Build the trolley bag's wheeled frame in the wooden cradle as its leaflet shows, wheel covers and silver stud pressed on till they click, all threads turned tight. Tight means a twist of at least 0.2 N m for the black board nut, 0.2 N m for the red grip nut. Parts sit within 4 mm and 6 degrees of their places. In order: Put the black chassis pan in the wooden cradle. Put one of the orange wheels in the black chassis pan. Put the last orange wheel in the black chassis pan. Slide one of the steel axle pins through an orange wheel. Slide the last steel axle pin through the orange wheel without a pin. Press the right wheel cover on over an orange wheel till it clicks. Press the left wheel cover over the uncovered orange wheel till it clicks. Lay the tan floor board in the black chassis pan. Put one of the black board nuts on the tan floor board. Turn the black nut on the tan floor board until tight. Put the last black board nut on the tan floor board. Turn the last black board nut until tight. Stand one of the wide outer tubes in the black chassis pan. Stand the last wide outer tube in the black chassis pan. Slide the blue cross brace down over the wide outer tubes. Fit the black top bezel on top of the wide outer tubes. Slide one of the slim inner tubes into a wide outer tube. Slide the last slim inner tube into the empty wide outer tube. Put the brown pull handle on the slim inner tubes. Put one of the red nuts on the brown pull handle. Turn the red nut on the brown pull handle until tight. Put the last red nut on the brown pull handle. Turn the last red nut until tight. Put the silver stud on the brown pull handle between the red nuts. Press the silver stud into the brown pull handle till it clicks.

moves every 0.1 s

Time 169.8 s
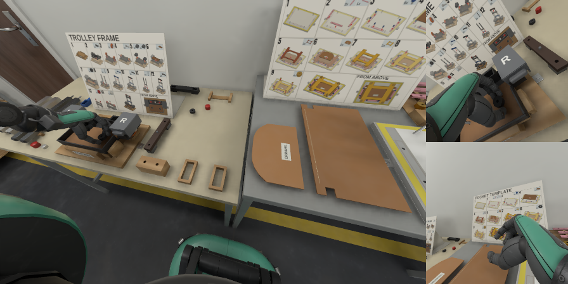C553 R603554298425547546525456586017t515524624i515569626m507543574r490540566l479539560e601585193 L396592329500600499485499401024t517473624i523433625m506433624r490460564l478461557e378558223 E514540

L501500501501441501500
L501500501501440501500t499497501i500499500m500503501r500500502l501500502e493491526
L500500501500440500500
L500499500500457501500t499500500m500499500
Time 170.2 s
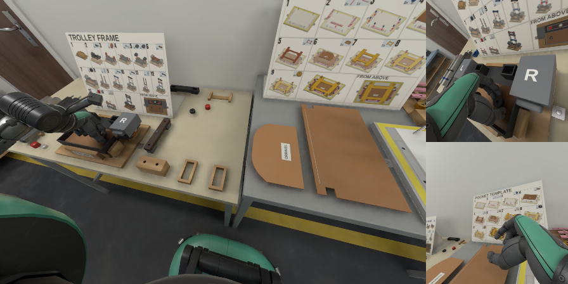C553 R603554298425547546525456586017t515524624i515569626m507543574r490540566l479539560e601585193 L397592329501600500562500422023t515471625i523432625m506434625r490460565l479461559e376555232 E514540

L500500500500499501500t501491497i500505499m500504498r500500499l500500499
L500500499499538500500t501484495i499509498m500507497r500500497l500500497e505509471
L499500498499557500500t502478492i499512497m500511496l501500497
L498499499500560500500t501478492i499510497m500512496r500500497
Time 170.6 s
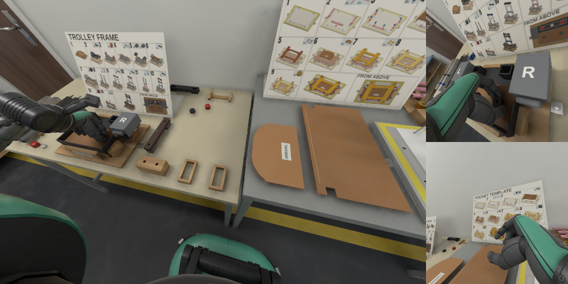C553 R603553298425547546525456586017t515524624i515569626m507543574r490540566l479539560e601585193 L397592328500600499538499407017t517467623i523436624m506435624r490460563l479461557e377556226 E514540

L498499501501560500500t499481493r500500497l501499498
L498499501501559500500t499487496i499506499m499507498r500500499l500500499
L499499501501559499500t500497499i500501500m500501500r500500501l500500501
L499499501501553499500t500500499i500499500m500499500r500500502
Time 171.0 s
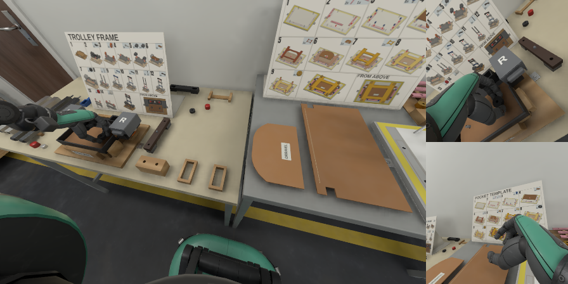C553 R603553298425547546525456586017t515524624i515569626m507543574r490540566l479539560e601585193 L396592328499600500459499409017t518468624i524436625m506435625r490460562l479460556e377557225 E514540

L499499501501533499500t499501500i500498500m500498500
L500499501500514499500t499501500i500498500m500497500
Lt499501500i500498500m500497500
L500499500m500499500
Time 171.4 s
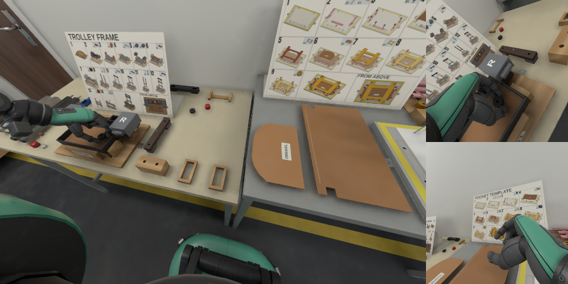C553 R603553298425547546525456586017t515524624i515569626m507543574r490540566l479539560e601585193 L396591329500600500434500425022t518471624i524434625m506432625r490460563l479460557e376556230 E514540

L500499500500499500500
L500500500500483500500
L501500500500461501500e503501478
L501500499500446500500e506507477
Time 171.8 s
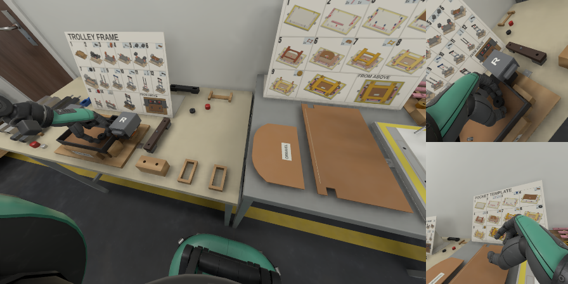C553 R603553298425547546525456586017t515524624i515569626m507543574r490540566l479539560e601585192 L396592329499600499454499411023t518471624i524433625m506432625r490460563l479460557e377556226 E514540

L502499499501443500500e507512487
L501499500501442500500
L501499501500441501500t497503501i500498501m500499501r500500503l500501502
L501500501500440501500t497499501i500503501m500504501l500501503
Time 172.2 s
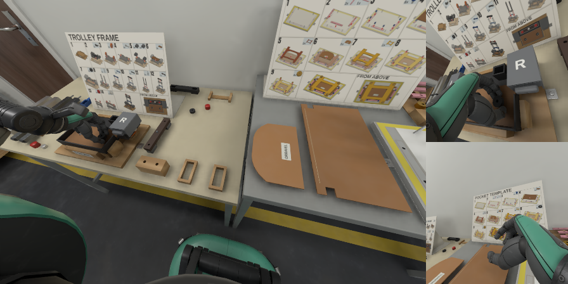C553 R603553298425547546525456586017t515524624i515569626m507543574r490540566l479539560e601585193 L397592328500600500532500405024t517471624i524432625m506432625r491460564l479461557e378559225 E514540

L500499501500440501500t498502500i500499500m500499500e490481546
L499499500500468501500t500490498i499505499m500505499r499500500l500499500
L499500500499513501500t502481494i499509497m500509496r500500497l501499498
L499501499499547500500t502475491i499513496m500513495r500500497l501500497
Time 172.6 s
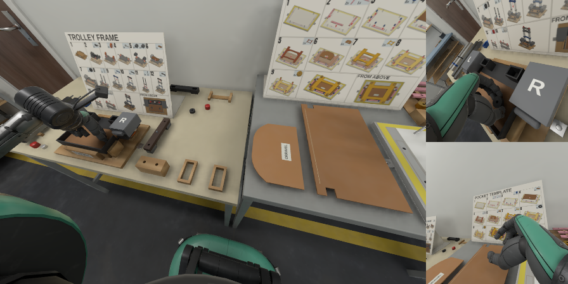C553 R603554298425547546525456586017t515524624i515569626m507543574r490540566l479539560e601585192 L397592329500600500566500425018t516469624i523436625m506435625r490460565l479461558e376557233 E514540

L498500499500559500500t501481494i499508498m500509497r500500497l501500497e508511464
L498500499500561500500t501484495i499507498m499508497r500500497
L498500500501561500500t500486495i499506498l500500498
L498500501501560500500t500493498i500503499m500504499r500500499l500500499
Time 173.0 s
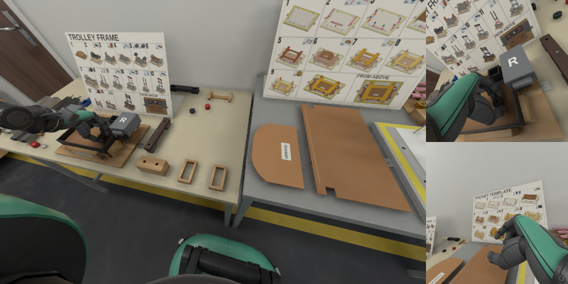C553 R603553298425547546525456586017t515524624i515569626m507543574r490540566l479539560e601585193 L397592328499600499491499400017t516468624i524436625m506435624r490460561l479461555e378559223 E514540

L498500501501560499500t500500499i501500500m501500500r500500502l500500501
L499499501501532499500t500501500i500499500m501499500r500500502
L500500501501488500500t499501500i500498500m500498500
L501500499500455500500t499501500i499498500m500497500
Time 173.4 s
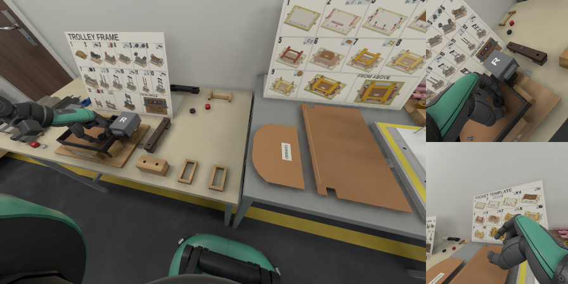C553 R603553298425547546525456586017t515524624i515569626m507543574r490540566l479539560e601585192 L396592329499600500453499412021t517471624i524435625m507434625r490460563l479461556e378558226 E514540

L501499499500444500500t499501500i500497500m500497500
L501499500500442500500e499497499
L501500501500441501500t500501500
L501500501500440501500t499499501i500503501m500504501r500500503l500500503
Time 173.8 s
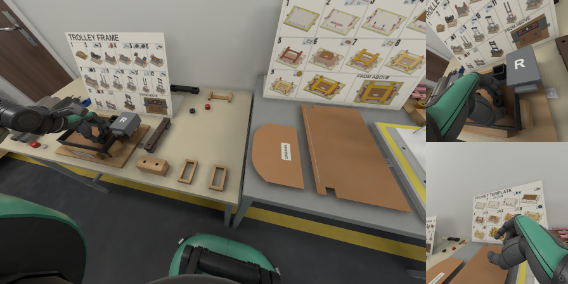C553 R603553298425547546525456586017t515524624i515569626m507543574r490540566l479539560e601585193 L397592328500600499530499405025t516472624i524432625m507431625r490460563l479461556e378558225 E514540

L501499501500440501500i499503501e490482545
L500499500500464501500i499503500m500504500
L499500500500509501500t500496499i499501499m499502499
L499500499499544500500t500499500i500502500m500502500l500500501
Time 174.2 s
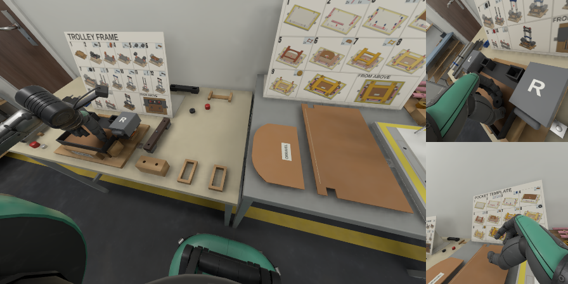C553 R603553298425547546525457587017t515524624i515569626m507543574r490540566l479539560e601585192 L397591329500600500567500426021t515471625i523435625m506434625r491460566l479461559e376555233 E514540

L499500498500558500500m500502500e508511462
L499500499500560500500t500497499i500501500m500502499
L499500500500559500500t500492498i499503499m500504498r500499498l500500498
L499500500500559499500t500496499i500502499m500502499r500500499l500500499
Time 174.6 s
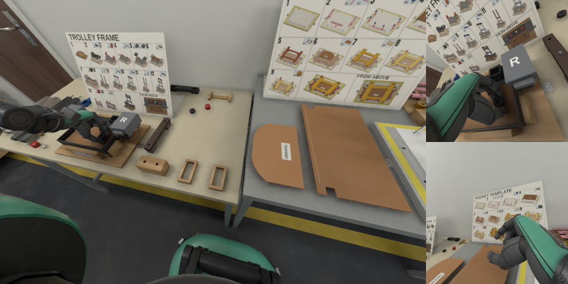C553 R603553298425547546525456586017t515524624i515569626m507543574r490540566l479539560e601585193 L396592329499600499494499400019t516469624i523434626m506436625r491460565l479461559e378557223 E514540

L500500500500559499500t500501500i500501500m500499501r500500501l500500501
L500500501501539499500t500502500i500499500m500498501l500500501
L500500500501496499500t500503500i500499500m500497500r500500501
L500500499500459500500t500503500i500497500m500496500
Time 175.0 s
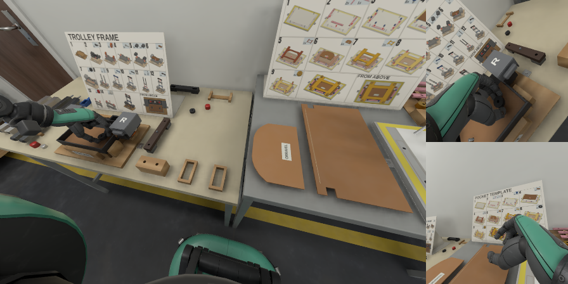C553 R603553298425547546525456586017t515524624i515569626m507543574r490540566l479539560e601585192 L396591329500600500450500413022t516472624i523434625m506434625r491460566l478461560e377557226 E514540

L501500499500444500500t500503500i500496500m500496500e506510484
L501500500501442501500t500504500i500495500m500495500
L501500501501441501500m500497500
L501500501500440501500t499496500i500504500m500504500
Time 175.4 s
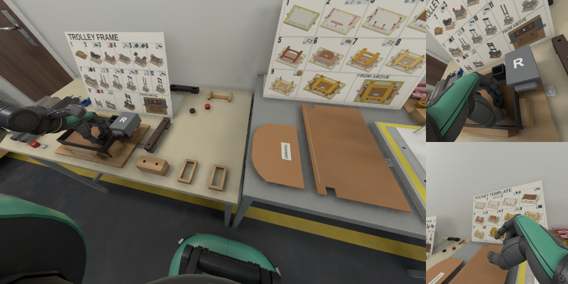C553 R603553298425547546525456586017t515524624i515569626m507543574r490540566l479539560e601585193 L397591328500600500526500403032t515476624i524429625m506429625r491460566l478461560e378559224 E514540

L500500501500440500500m500505500
L499500501500457501500i500505500m500505500
L499500501500499501500t501496499
L499500500499538501500t502482495i499508498m500508497r499499498l501500498e505509471
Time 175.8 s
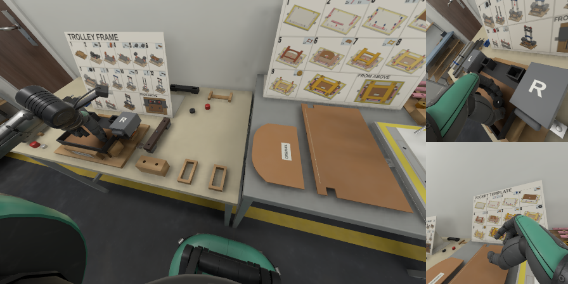C553 R603553298425547546525456586017t515524624i515569626m507543574r490540566l479539560e601585192 L397591329500600500569500428021t515471624i524435625m506434625r491460566l478461560e376557234 E514540

L499500498500556500500i499508498m500508497r500500497
L498500499501560500500r500500497l501500497
L498500500501560500500t499487496i499506498r500500497
L498500501501560500500t499492498i500504499m500504499r500500499
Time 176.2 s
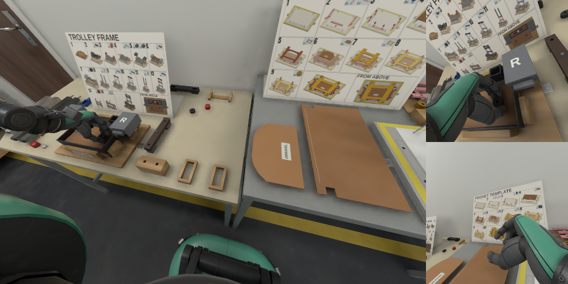C553 R603553298425547546525456586017t515524624i515569626m507543574r490540566l479539560e601585193 L397592328499600499497499400017t517468624i523436625m506435625r490460562l479461557e379560223 E514540

L498500501500560500500t500499500i500501500m500501500r500500501l500500501
L499499501501552499500t500501500i500499500m500499500r500500502
L499499501501532499500t500501500i500498500m500498500
Lt499501500i500498500m500497500l500500501
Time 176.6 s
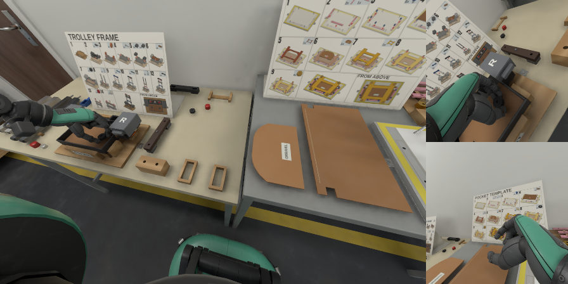C553 R603553298425547546525456586017t515524624i515569626m507543574r490540566l479539560e601585192 L396591329500600500436500423021t518470624i524435625m506434625r490460564l479461557e377558229 E514540

Lt498502500i500497500m500497500
Lt498503499i500497500
Li500498500
L500500500500497500500t500503500m500499500r500500501
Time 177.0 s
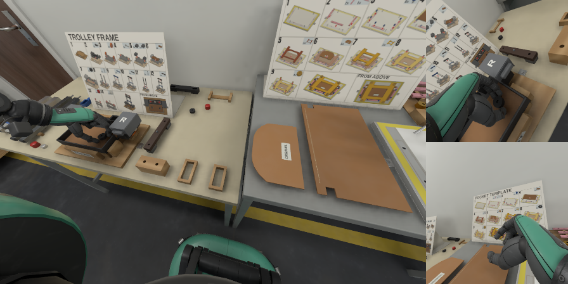C553 R603553298425547546525456586017t515524624i515569626m507543574r490540566l479539560e601585193 L396591329500600500434500424026t516473624i524432625m506431625r490460564l479461558e377558230 E514540

L501500500500479500500t499502500i500499500l500500501
L501500500500458500500t499502500r500500501
L501500499500445500500r500500501e504501479
L501500499500442500500
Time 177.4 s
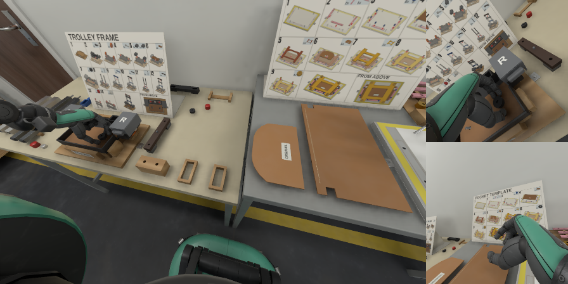C553 R603553298425547546525456586017t515524624i515569626m507543574r490540566l479539560e601585193 L396592329500600500476499403029t515475624i524431625m506431625r490460565l479461559e378559224 E514540

L501500500500442501500
L501500501500441501500i500501500m500501500l500500501
L501500501500440501500t500497500i500504500m500504500e491487535
L500500501500442501500
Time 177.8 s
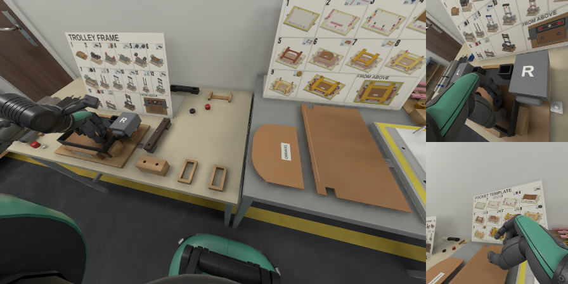C553 R603553298425547546525456586017t515524624i515569626m507543574r490540566l479539560e601585193 L397592329501600500554500416028t515475624i524432625m506432625r490460566l478461560e377557229 E514540

L500499500500477501500t500497500i500504500m500504500
L499500500499521501500t500497500m500499500
L499500498499551500500t500501500i500499500m500501500e508514462
L499500498500559500500t500493498i499503499m500504498r500500499l501500499
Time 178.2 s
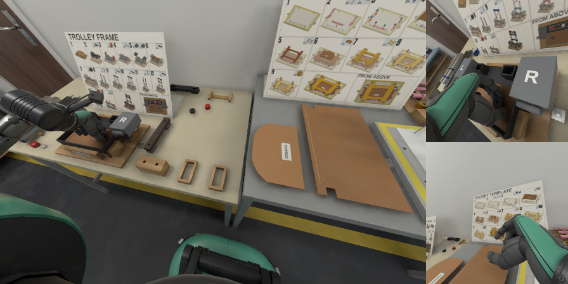C553 R603553298425547546525456586017t515524624i515569626m507543574r490540566l479539560e601585193 L397592329500600499547499412022t516472624i524435625m506434625r490460566l478461560e377558228 E514540

L499500499501560500500t501483495i499509498m499510497r500500497l501500497
L499500501501559500500t502476492i498513496m499512495r500500498l501500498
L499500501500559499500t501482494i499509497m500509497
L499500501500558499500t500494498i500501499m500501499r500500501l500500501
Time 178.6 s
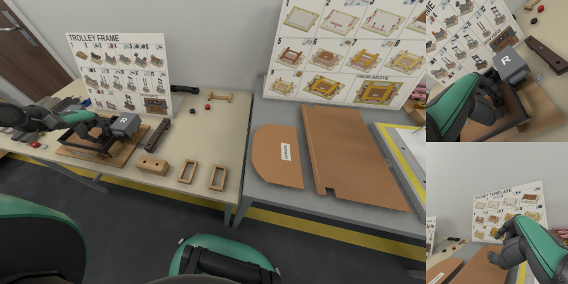C553 R603554298425547546525456586017t515524624i515569626m507543574r490540566l479539560e601585193 L396592329499600499468499405017t516469623i523437625m506437624r491460563l479461558e378558225 E514540

L499499501501527499500t499505501i500495501m500495501r500500502l500500502
L500499500501483500500t498507501i500494501m500494501e501499491
L501500499500452500500t498508501i500494501m500494501r500500502
L501500499500444500500t499504500i500495500m500497500
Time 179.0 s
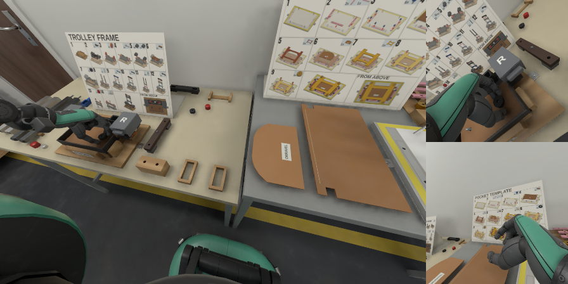C553 R603554298425547546525456586017t515524624i515569626m507543574r490540566l479539560e601585193 L396592329499600499473499404029t515475624i524432625m506431625r491460566l479461559e378557224 E514540

L501500500500442500500t500501500i500496500
L501501501500441500500t500499500i500499500m500501500
L501500501500440501500t500495500i500504500m500505500e492489532
L501500501500440501500
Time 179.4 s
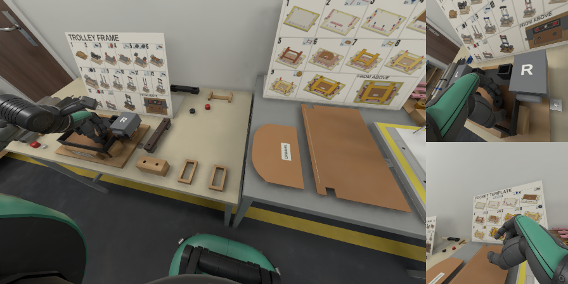C553 R603553298425547546525456586017t515524624i515569626m507543574r490540566l479539560e601585193 L397592329501600500550500414029t515475624i524430625m506431625r491460566l479461560e377556228 E514540

L500500500500468502500t500496500i500505500m500505500
L499500500499513501500t500501500i500501500m501500500e501502491
L499500499499547500500t501491498i499504499m500505498r499499498l500500499
L498500498500559500500t501483495i499508498m500508497r500500497l500500497
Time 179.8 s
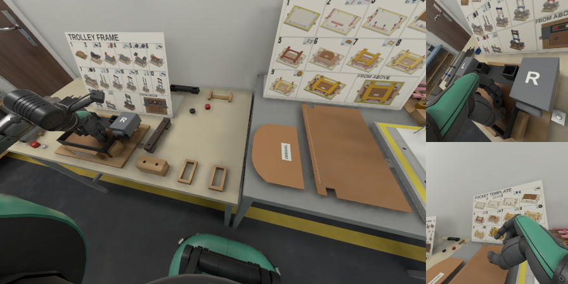C553 R603554298425547546525456586017t515524624i515569626m507543574r490540566l479539560e601585193 L397592329500600500551500414021t515471624i523434625m506435625r490460566l479461559e376556229 E514540

L499500499500560500500t502476491i499512496m499512495r500500497
L499500500500559500500t501480493r500500497l501500497
L499500501500558500500t500490497i499506498m500505498r500500499l501500500
L499500501501559499500t500501500i499499500m501499500r500500502l500500502
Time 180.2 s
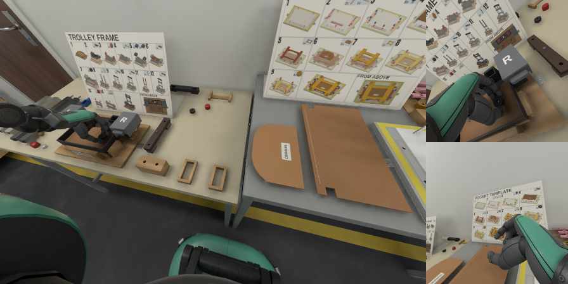C553 R603553298425547546525456586017t515524624i515569626m507543574r490540566l479539560e601585193 L396592329499600499473499404017t516468623i524435625m506437624r490460562l479460556e377557224 E514540

L500499500501536499500t500502500i499498500m501498500r500500502l500500502e496494514
L500500500500492499500t499502500i500498500m500498500
L501500499500457500500t499502500i500497500m500497500
L501500499500444500500e507513486
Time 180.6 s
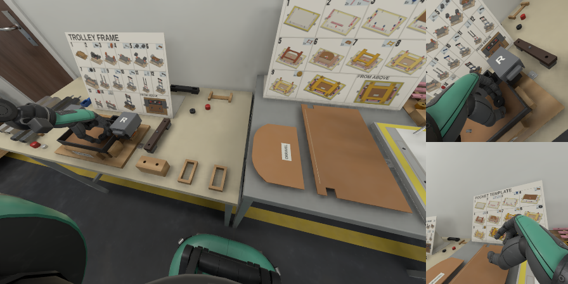C553 R603554298425547546525456586017t515524624i515569626m507543574r490540566l479539560e601585193 L396592329499600499469499405022t516471623i523433625m506434624r490460564l479460558e377556224 E514540

L502500500501443500500
L501500501500441500500i500499501
L501500501500440501500t499499501i500502501m500503501r500500502l500501502
L500500501499440501500i500503501e490482546
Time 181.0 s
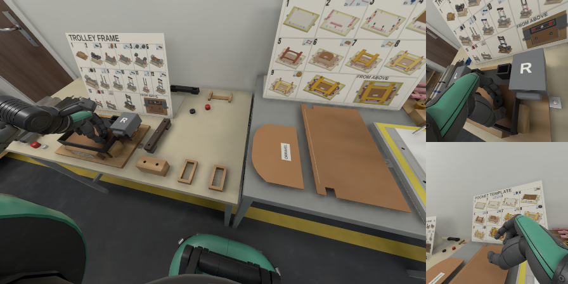C553 R603554299425547546525456586017t515524624i515569626m507543574r490540566l479539560e601585193 L397592329501600500547500412024t516472624i523432625m506433625r490460565l479461559e378559228 E514540

L500500501500461501500i500504500m500503500l500500501
L499500500499504501500t500491497i500505498m500504498r500500499l500499499
L499500499499541501500t502483495i499507498m500507497r500500497l501500497
L498500498499557500500l501500497e508512463
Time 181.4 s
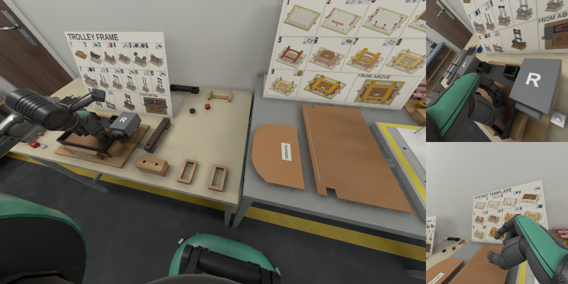C553 R603553298425547546525456586017t515524624i515569626m507543574r490540566l479539560e601585192 L397592329500600500554500416018t516469624i523436625m506436625r490460565l479461558e377558230 E514540

L498500499500560500500t500485495i499507498m500508497r500500497
L499500500500559500500t499486496r500500497l500500497
L499500501501559500500t499492498i500504499m500505499r500500499l500500499
L499500501501559499500t500498500i500500501m500501500r500500501l500500501
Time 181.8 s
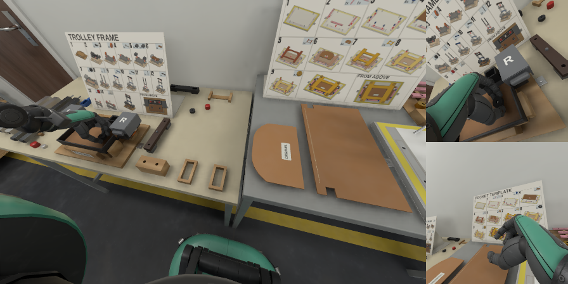C553 R603553298425547546525456586017t515524624i515569626m507543574r490540566l479539560e601585193 L397592329499600499477499403018t516469624i523436625m507436625r491460561l479461555e378558224 E514540

L499499501501552499500t501500500i500498500m500499500r500500502
L499499501501531499500t500501500i500498500m500498500
L500499501500512499500t499501500i500497500m500497500
Lt499502499i500497500m500497500
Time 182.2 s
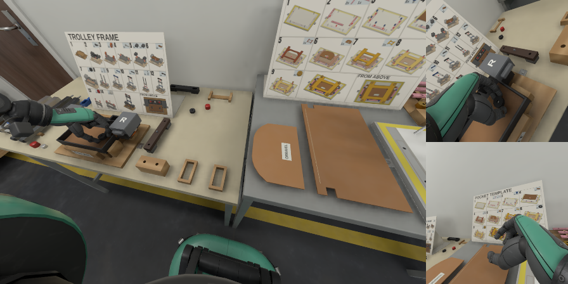C553 R603553298425547546525456586017t515524624i515569626m507543574r490540566l479539560e601585192 L396591329500600501435500424023t518471624i523434625m507434625r491460563l479461557e377557230 E514540

hold
L500500500
L500500500500499500500t499501500
L500501500500482501500t499502500m500499500r500500502l500500502
